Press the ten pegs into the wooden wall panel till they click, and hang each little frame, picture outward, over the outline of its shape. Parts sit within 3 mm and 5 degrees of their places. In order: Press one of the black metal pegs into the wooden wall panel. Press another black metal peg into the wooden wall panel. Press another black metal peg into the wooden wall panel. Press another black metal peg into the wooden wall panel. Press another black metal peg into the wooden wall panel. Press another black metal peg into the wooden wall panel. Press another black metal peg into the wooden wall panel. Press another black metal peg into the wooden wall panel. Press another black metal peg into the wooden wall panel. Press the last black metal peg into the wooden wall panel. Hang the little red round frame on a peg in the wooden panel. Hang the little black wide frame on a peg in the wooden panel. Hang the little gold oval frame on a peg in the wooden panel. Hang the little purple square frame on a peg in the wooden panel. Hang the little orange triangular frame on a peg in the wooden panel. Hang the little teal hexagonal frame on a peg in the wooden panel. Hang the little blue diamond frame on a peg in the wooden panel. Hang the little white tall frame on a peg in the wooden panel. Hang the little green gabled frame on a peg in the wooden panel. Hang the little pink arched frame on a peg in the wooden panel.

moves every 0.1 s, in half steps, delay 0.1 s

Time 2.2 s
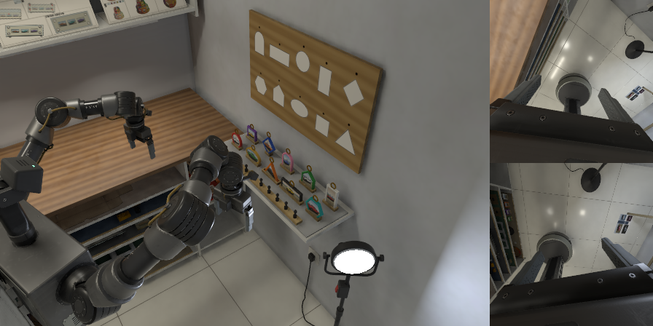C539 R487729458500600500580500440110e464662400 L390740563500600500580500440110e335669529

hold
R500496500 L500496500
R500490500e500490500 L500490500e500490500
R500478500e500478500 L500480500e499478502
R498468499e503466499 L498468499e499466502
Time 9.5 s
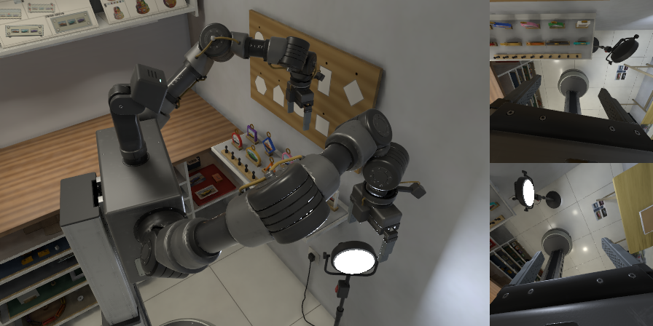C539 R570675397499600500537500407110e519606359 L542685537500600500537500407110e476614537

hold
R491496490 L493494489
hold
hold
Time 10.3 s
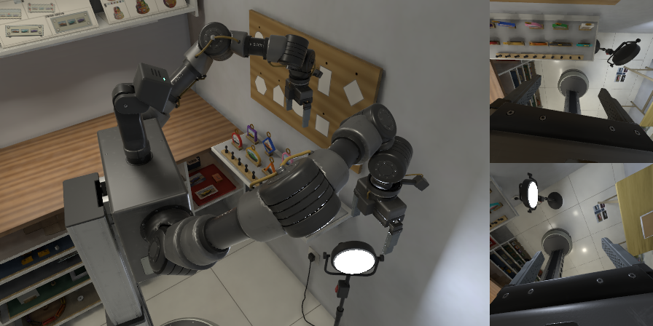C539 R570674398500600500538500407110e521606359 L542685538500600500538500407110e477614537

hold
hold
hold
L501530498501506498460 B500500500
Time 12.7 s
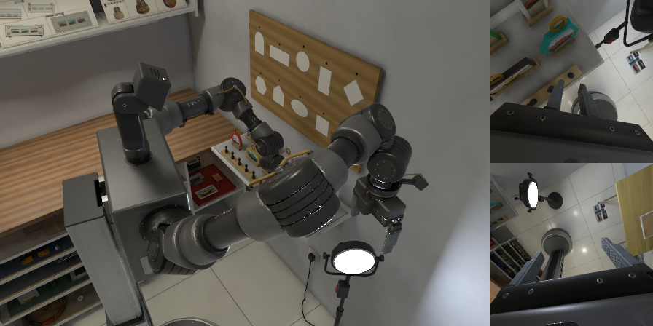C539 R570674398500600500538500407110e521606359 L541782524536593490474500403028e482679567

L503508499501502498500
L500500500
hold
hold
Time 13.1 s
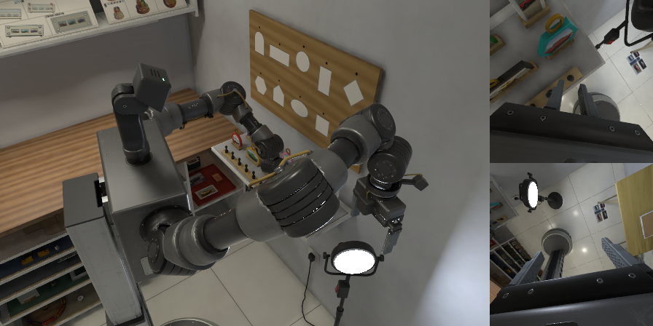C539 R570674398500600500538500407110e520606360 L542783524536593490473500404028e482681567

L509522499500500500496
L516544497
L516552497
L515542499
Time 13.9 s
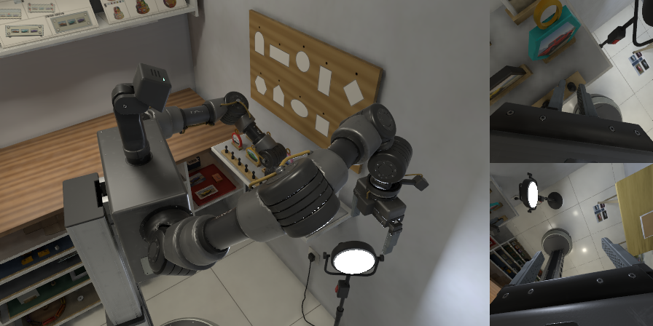C539 R570674398500600500538500407110e520606360 L545793523536593490473500404024e484689563

hold
L500500500
hold
hold
hold
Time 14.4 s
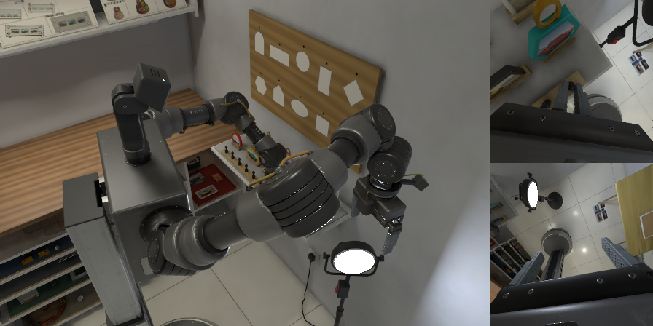C539 R570674398500600500538500407110e520607360 L545793523536593490473500404013e484689563

hold
Le486528510
Le472546520
Le471554517
Le472550514
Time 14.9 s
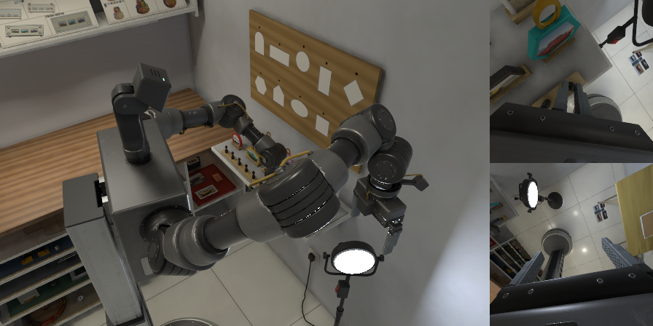C539 R570674398500600500538500407110e520606359 L545793523536593490473500404013e480696565

Le471554509
Le473554505
Le475554500
Le476552496
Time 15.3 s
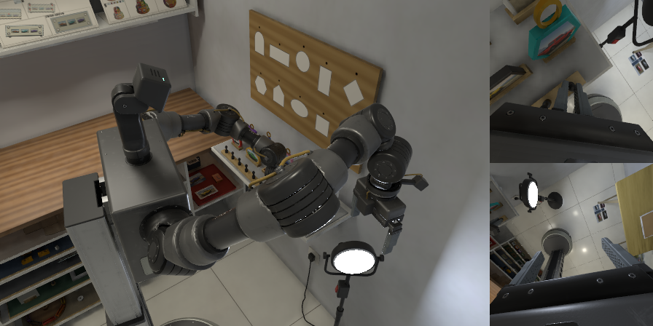C539 R570674398500600500538500407110e520606359 L545793523536593490473500404013e475707566

Le475552493
Le476554490
L500498500e479550487
L500478500e487526494
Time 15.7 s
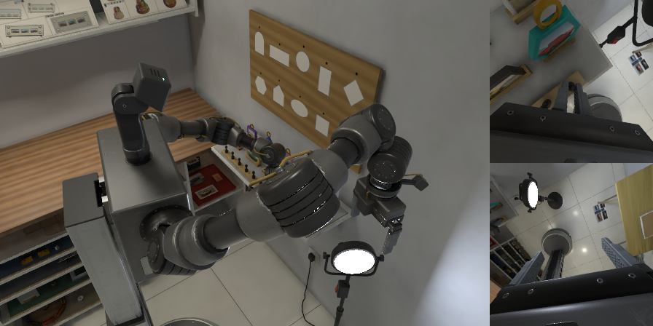C539 R570674398500600500538500407110e521606359 L545793523536593490473500404013e470717565

L502448501501500498500e501486509
L503422503508500490500e505462523
L505410504515502480500
L507410504522504472500
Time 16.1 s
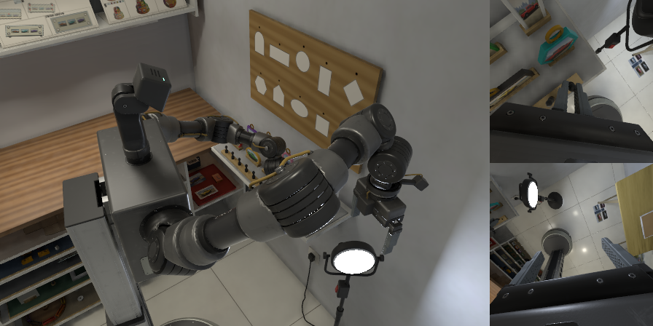C539 R570674398500600500538500407110e521606359 L546779524543590495473507404013e470713568

L511418506525504470500
L514422509526504469500
L518426510526504469500
L521424512526504467500
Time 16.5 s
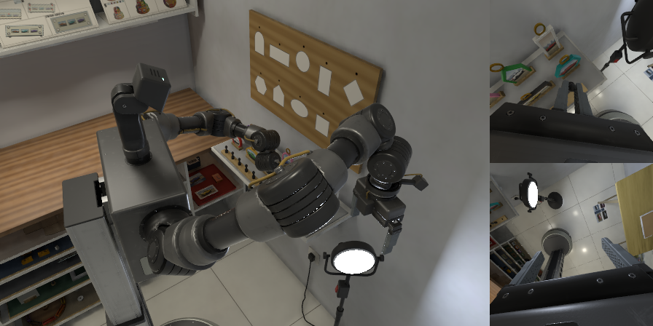C539 R570674398500600500538500407110e520606359 L548763526561579508474530408013e469708571

L521424512526502467500e503478510
L523426512524502468500e501476511
L527424513526504469500e497476514
L531426515526504467500e491468520
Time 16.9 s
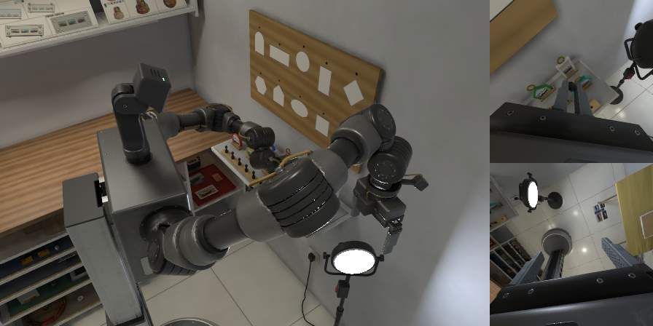C539 R570674398500600500538500407110e520606359 L553747528577560519481551416013e469704573

L533426514526504467500e495444528
L532430513524504468500e506408525
L531430515523504470500e524374510
Re501502498 L532432517523504470500e540358488
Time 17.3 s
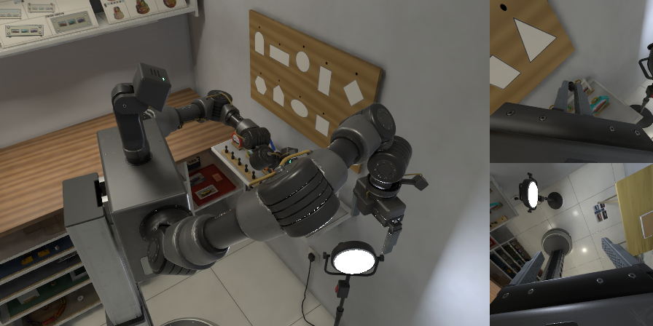C539 R570674398500600500538500407110e520607359 L560733531589538526493568427013e471687577

L535432516523504470500
L532438517520502473500
L526448515518502479500
L520462511515500482500e536456449
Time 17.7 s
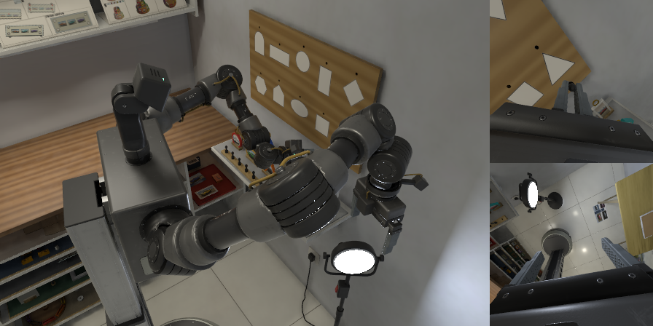C539 R570674398500600500538500407110e521607359 L567720534595515528506579439013e482660566

L518466508512502483500e520518479
L519464513513502481500e512562496
L527446520519502475500e515560488
L538436524523502470500e511552485
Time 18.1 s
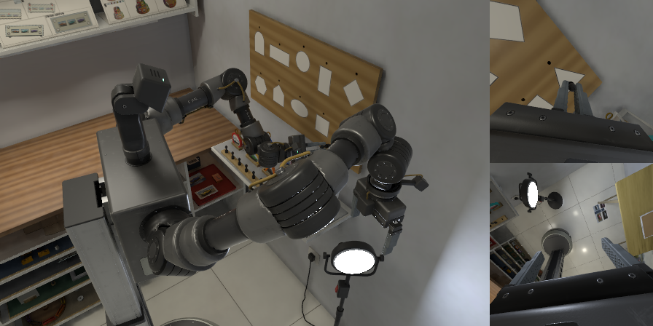C539 R570674398500600500538500407110e521607359 L571712537596501528514583446013e484667564

L554434527524502468500e502554501
L561446531520502473500e489554513
L554472533e482544521
L538492530e482534521
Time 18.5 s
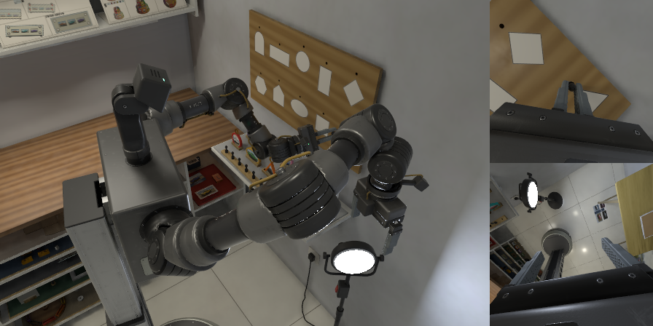C539 R570674398500600500538500407110e521606359 L582701542595481525528586457013e483677566

L517502518e491518514
hold
hold
L501500498500500500500
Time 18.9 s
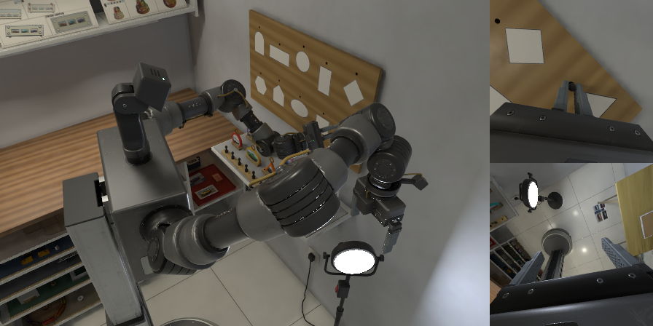C539 R570674398500600500538500407110e521607359 L584701545595481525528586457013e482678567

hold
hold
hold
hold
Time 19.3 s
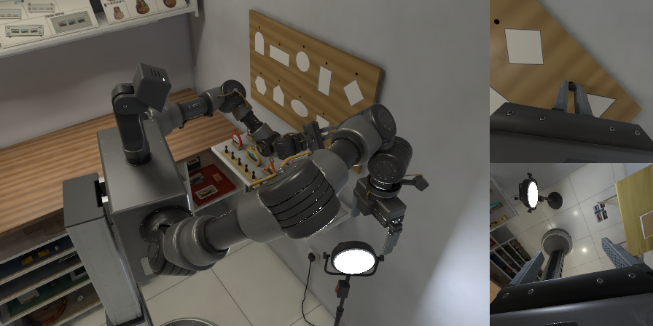C539 R570674398500600500538500407110e521607359 L585702545595481525528586457013e482679567

hold
L502502501
L504504506499498502500e496512505
L508504509e494516506
L509502510e496514505
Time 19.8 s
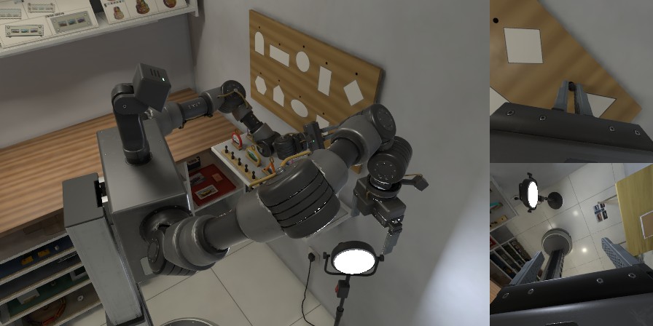C539 R570674398500600500538500407110e521607359 L585702545595482526528586457013e481680568

L510502508e497514503
L508500507
L509498505
L510498508e497512503
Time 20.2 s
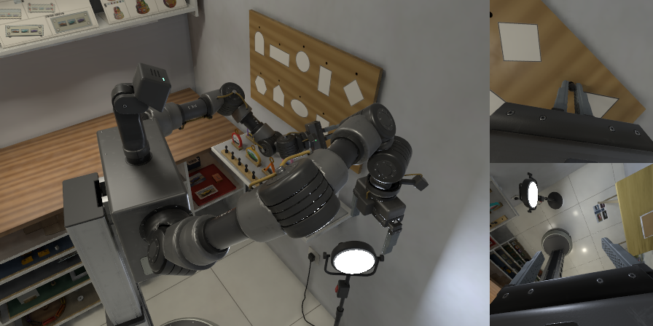C539 R570674398500600500538500407110e521607359 L587702547595482526528586457013e481682568

L512500508
L511504510
L513504511
L515506511
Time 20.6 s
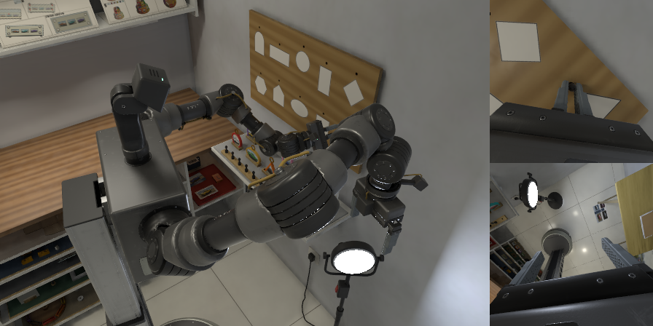C539 R569674398500600500538500407110e521607359 L588702547595482526528586457013e480684568

L518506515e496512501
L521506518e500512500
L523508519
L523508519
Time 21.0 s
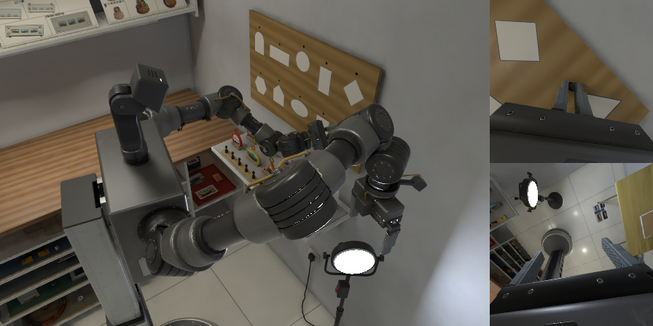C539 R569674397500600500538500407110e521607359 L590703549595481525528586457013e480686568

L524508517
L505504504500500500500
L505504504499498502500
hold
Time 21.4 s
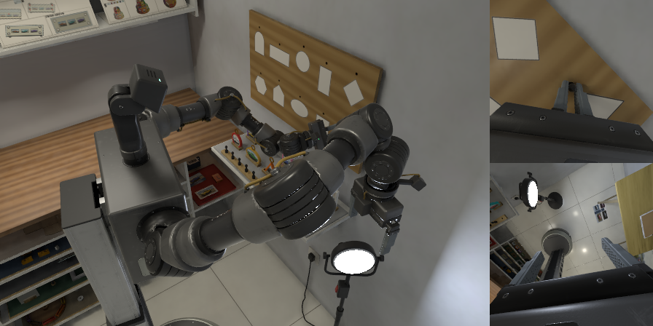C539 R569674397500600500538500407110e521607359 L590703549595481525529586457013e480686568

hold
hold
L508504503
hold
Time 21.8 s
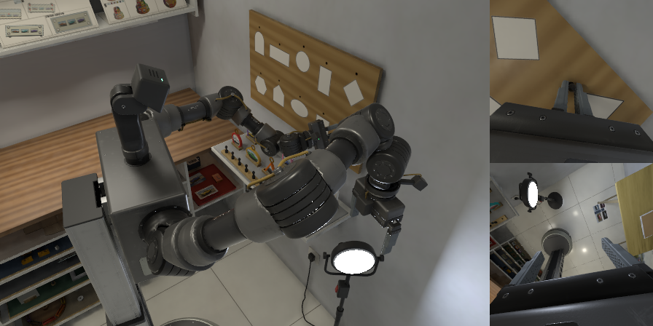C539 R569674398500600500538500407110e521607359 L590703549595482526528586457013e480686568

L504500501
L499498497
L497498497
hold
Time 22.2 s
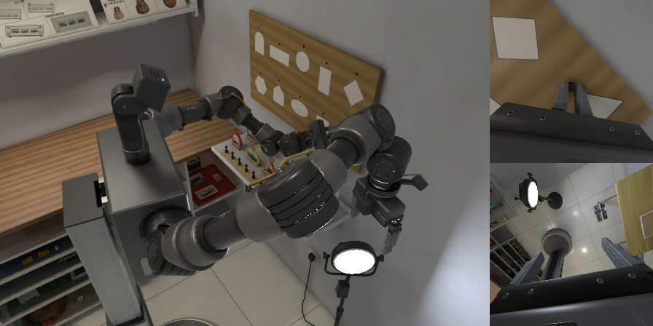C539 R570674398500600500538500407110e521607359 L590703549595482526528586457013e480686569

L497498497500500500500
hold
hold
L498498499
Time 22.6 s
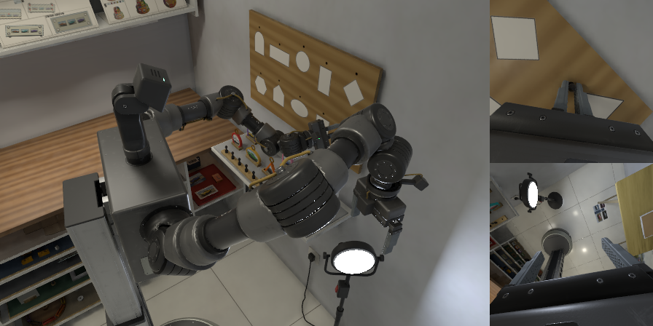C539 R570674398500600500538500407110e521607359 L590703549595482526528586457013e480686569

hold
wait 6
L498500499500500500515
hold
hold
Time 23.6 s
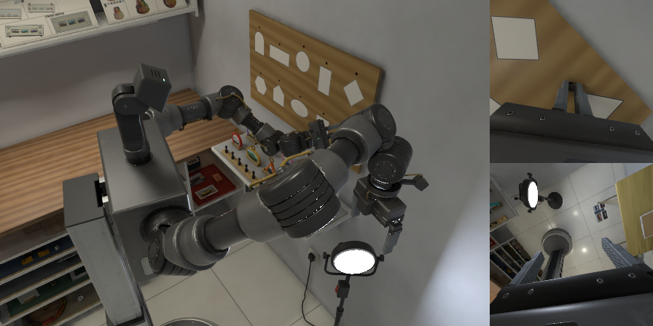C539 R570674398500600500538500407110e521607359 L590703549595483526528586457013e479686569

hold
L500500500
hold
hold
Le492520504
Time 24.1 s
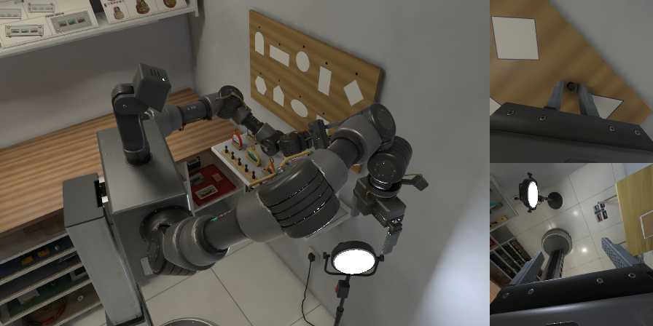C539 R570674398500600500538500407110e521607359 L590703549595482526528586457028e479686569

Le483544507
Le484556505
Le482556502
Le482560498
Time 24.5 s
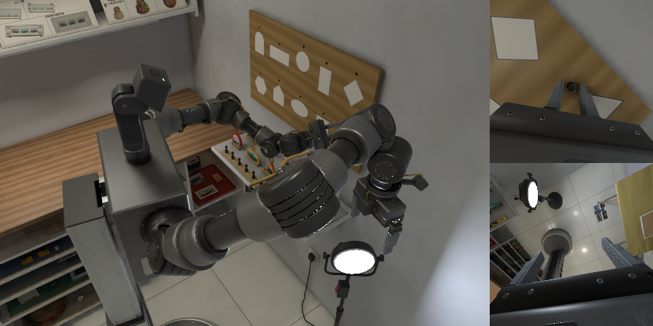C539 R570674398500600500538500407110e521607359 L590703549595483526528586457028e476696570

Le480560495
Le482560492
Le483558488
Le484558484
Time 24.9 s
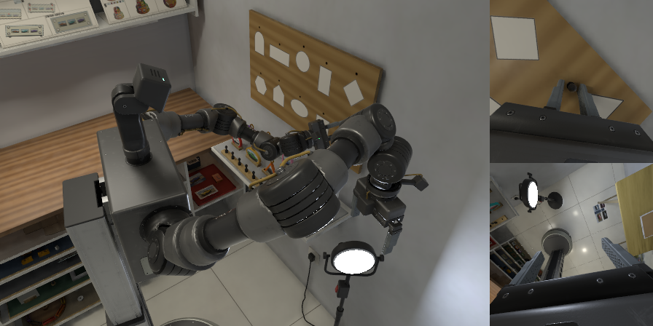C539 R570674398500600500538500407110e521607359 L590703549595483526528586457028e472708568

Le486558480
L482500490e481550487
L456500474e477534499
L430510463497498503500e471526509
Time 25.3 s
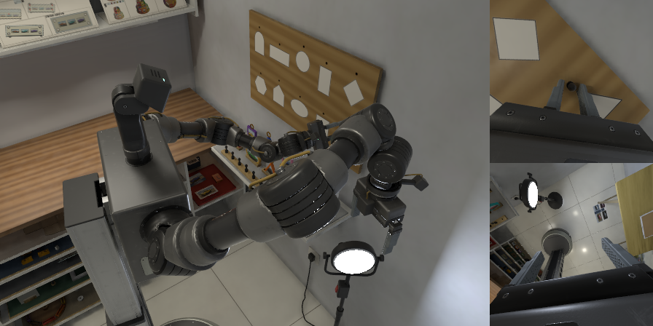C539 R570674398500600500538500407110e521607359 L584703546595483526527586457028e468717566

L416526461490496509500e468530508
L421546471484496516500e469530504
L441558486480494523500
L455566495476492528500
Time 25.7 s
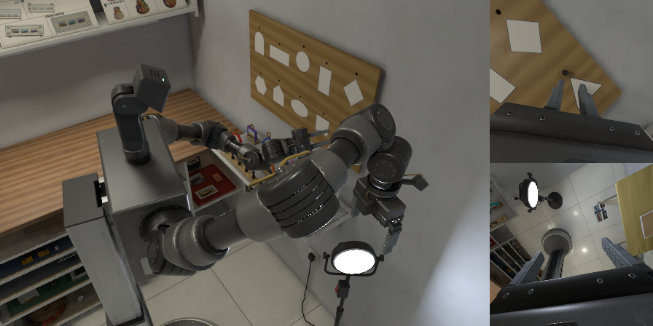C539 R570674398500600500538500407110e521607359 L571710541595495530520584449028e462723568

L460568499475492530500
L462568500475492530500
L460568499473492529500
L458566498474494527500e473520505
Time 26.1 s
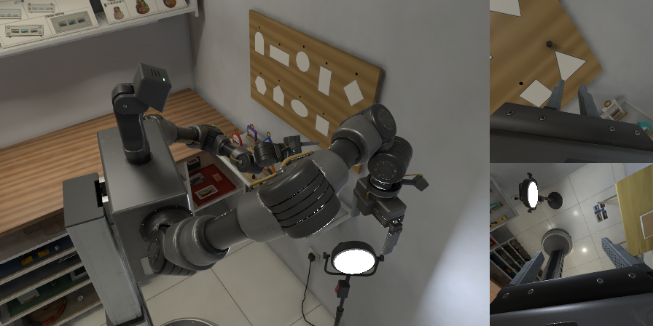C539 R570674398500600500538500407110e521607359 L563724540592521534507576435028e458728567

L458566498476494528500e464532500
L459566497475494530500
L459566497475494530500
L457564496475492530500
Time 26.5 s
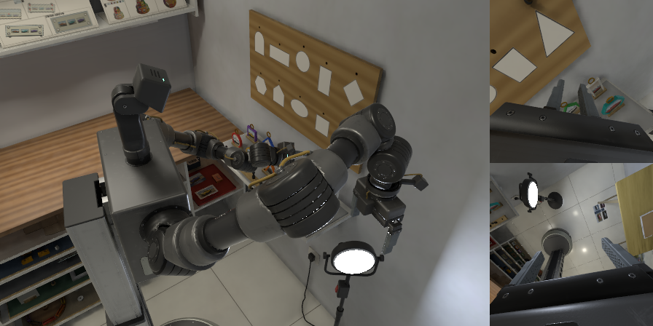C539 R570674398500600500538500407110e521607360 L555738540584544531496563423028e449739563

L457566496475492530500
L457564496476492528500
L456566498476492528500
L458562498476492528500
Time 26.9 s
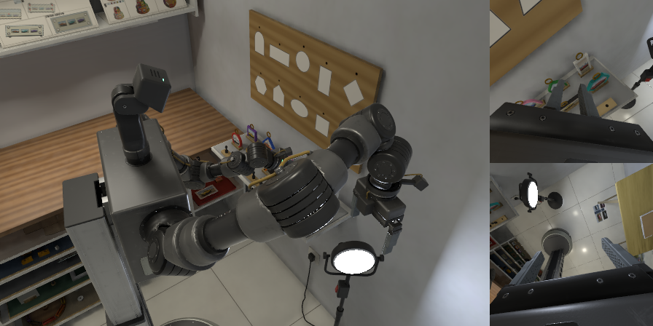C539 R570674398500600500538500407110e521607360 L546751539571565526489547413028e442757537

L458562498476492528500
L459562497475492530500
L461560495476494528500
L467562493475494530500
